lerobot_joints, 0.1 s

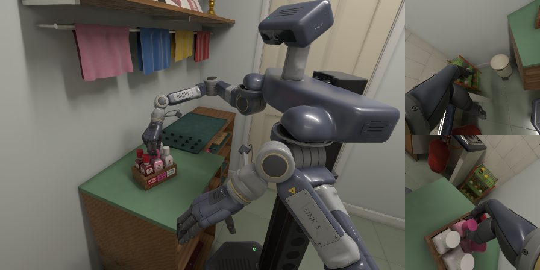R joints 58 90 -100 83 123 -57 -60, 502 -215 165, 0 0 -100, 29 96 0, 24, tips 15 26 124, 24 64 125, 6 66 125, -10 43 56, -22 42 51. L joints 101 61 -55 144 77 -102 27, 293 294 264, 0 0 -100, -100 0 0, 96, tips 15 12 123, 21 -106 124, 4 -106 125, -13 -107 122, -28 -104 102. Torso joints 583. Base. Camera 335 617 678, -5 -89 -45, -100 4 4
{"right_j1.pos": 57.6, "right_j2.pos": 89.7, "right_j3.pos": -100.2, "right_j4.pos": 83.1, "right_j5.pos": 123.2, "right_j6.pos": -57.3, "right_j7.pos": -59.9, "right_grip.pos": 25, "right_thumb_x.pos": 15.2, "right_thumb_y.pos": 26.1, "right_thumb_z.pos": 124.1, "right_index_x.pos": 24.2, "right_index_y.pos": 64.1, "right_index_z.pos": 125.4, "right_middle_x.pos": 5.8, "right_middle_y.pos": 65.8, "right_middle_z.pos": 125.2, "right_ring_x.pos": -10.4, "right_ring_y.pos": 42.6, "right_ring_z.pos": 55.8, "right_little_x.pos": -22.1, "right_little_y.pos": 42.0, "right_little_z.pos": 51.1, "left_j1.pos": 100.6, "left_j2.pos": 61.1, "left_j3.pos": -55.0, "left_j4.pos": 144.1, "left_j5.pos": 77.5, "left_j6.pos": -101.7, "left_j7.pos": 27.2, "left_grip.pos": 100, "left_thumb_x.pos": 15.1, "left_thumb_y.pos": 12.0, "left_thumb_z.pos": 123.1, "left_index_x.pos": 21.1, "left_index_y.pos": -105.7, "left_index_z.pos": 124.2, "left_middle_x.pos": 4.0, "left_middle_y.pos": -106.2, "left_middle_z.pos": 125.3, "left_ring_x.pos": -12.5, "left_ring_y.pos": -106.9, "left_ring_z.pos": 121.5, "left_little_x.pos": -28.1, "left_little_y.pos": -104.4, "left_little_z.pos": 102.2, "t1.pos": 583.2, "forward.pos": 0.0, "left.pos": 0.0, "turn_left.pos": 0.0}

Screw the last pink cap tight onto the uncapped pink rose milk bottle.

{"right_j1.pos": 57.6, "right_j2.pos": 89.7, "right_j3.pos": -100.3, "right_j4.pos": 83.0, "right_j5.pos": 123.1, "right_j6.pos": -57.4, "right_j7.pos": -60.0, "right_grip.pos": 11, "right_thumb_x.pos": 15.2, "right_thumb_y.pos": 25.1, "right_thumb_z.pos": 124.1, "right_index_x.pos": 24.2, "right_index_y.pos": 65.1, "right_index_z.pos": 125.4, "right_middle_x.pos": 6.8, "right_middle_y.pos": 66.8, "right_middle_z.pos": 125.2, "right_ring_x.pos": -9.4, "right_ring_y.pos": 42.5, "right_ring_z.pos": 55.8, "right_little_x.pos": -21.7, "right_little_y.pos": 42.0, "right_little_z.pos": 51.3, "left_j1.pos": 100.6, "left_j2.pos": 61.1, "left_j3.pos": -55.0, "left_j4.pos": 144.1, "left_j5.pos": 77.4, "left_j6.pos": -101.7, "left_j7.pos": 27.3, "left_grip.pos": 100, "left_thumb_x.pos": 15.1, "left_thumb_y.pos": 12.0, "left_thumb_z.pos": 123.1, "left_index_x.pos": 21.1, "left_index_y.pos": -105.7, "left_index_z.pos": 124.2, "left_middle_x.pos": 4.0, "left_middle_y.pos": -106.2, "left_middle_z.pos": 125.3, "left_ring_x.pos": -12.5, "left_ring_y.pos": -106.9, "left_ring_z.pos": 121.5, "left_little_x.pos": -28.1, "left_little_y.pos": -104.4, "left_little_z.pos": 102.2, "t1.pos": 583.2, "forward.pos": 0.0, "left.pos": 0.0, "turn_left.pos": 0.0}
